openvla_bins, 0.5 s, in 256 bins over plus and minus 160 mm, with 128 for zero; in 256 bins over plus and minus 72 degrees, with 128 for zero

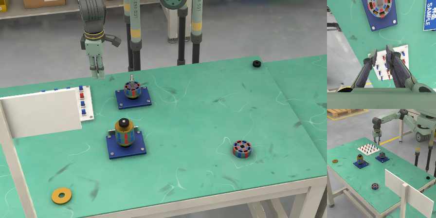R -225 -130 1595, 0 75 67, -6 67 -74, 23. Base. Camera 1088, 0 -75 -67

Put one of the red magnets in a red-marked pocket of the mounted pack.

110 133 132 128 157 153 49 128 128 128
